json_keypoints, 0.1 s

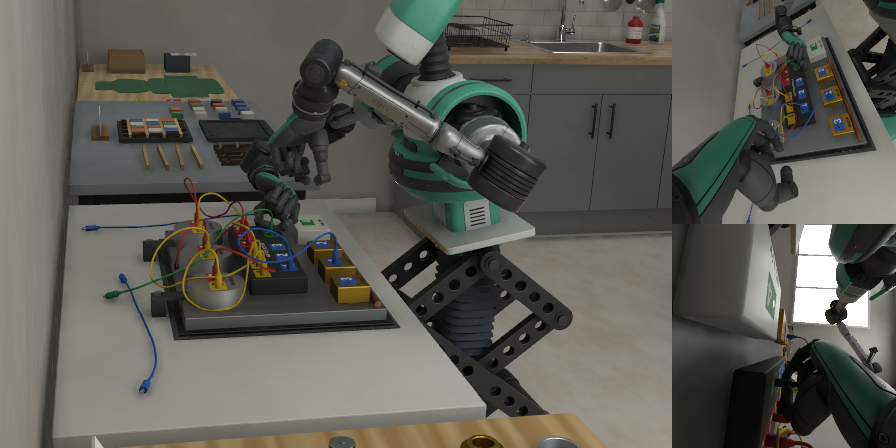R 396 -6 73, 46 68 -57, -73 66 18, 0, tips 13 37 104, 18 58 109, 7 45 63, -10 43 56, -22 42 51. L 399 370 262, -14 17 -98, -32 93 20, 11, tips 17 -28 106, 17 -66 108, 6 -43 74, -10 -41 66, -21 -39 60. Base. Camera 763 1915 680, -24 -93 -29, -97 24 4
{"right": {"points": [340.2, -87.7, 141.0, 403.1, -12.8, 70.8, 388.5, 0.3, 74.5], "thumb": [13.0, 37.3, 104.3], "index": [18.2, 57.5, 109.1], "middle": [6.7, 44.7, 62.7], "ring": [-10.1, 42.7, 55.9], "little": [-22.3, 41.6, 50.8]}, "left": {"points": [415.9, 349.7, 378.9, 394.4, 384.2, 264.9, 404.3, 355.1, 258.6], "thumb": [17.4, -28.4, 106.0], "index": [17.4, -66.2, 107.9], "middle": [5.9, -43.5, 73.8], "ring": [-9.6, -40.6, 66.0], "little": [-21.3, -39.0, 59.6]}, "base": [0.0, 0.0, 0.000]}

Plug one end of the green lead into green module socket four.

{"right": {"points": [340.1, -86.7, 142.2, 403.1, -11.8, 72.1, 388.5, 1.3, 75.7], "thumb": [17.1, 50.3, 96.8], "index": [21.7, 42.0, 99.1], "middle": [6.6, 44.7, 63.1], "ring": [-10.4, 43.3, 56.2], "little": [-22.0, 41.7, 50.8]}, "left": {"points": [417.5, 349.6, 378.6, 395.9, 384.2, 264.7, 405.8, 355.0, 258.3], "index": [17.3, -65.8, 107.8], "middle": [5.8, -43.9, 73.7], "little": [-21.2, -39.0, 60.0]}}
